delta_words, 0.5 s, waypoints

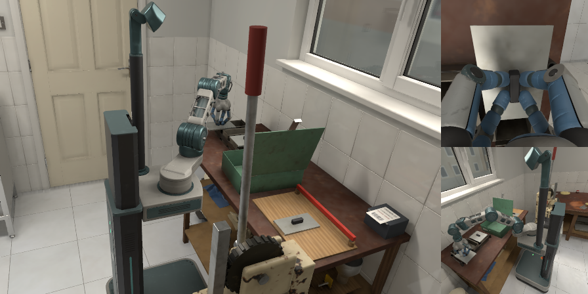R 60 812 1933, -1 99 11, 37 -10 92, 23, tips 0 -21 156, 21 0 156, 0 21 156, -21 0 156. Base. Camera 915, 4 45 89, 100 -8 0

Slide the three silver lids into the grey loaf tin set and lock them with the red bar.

R right 63 up 2 away 28 tipaway 3 tipright 6 close 15t500512494i482498491m500482490r517498492 B500500500
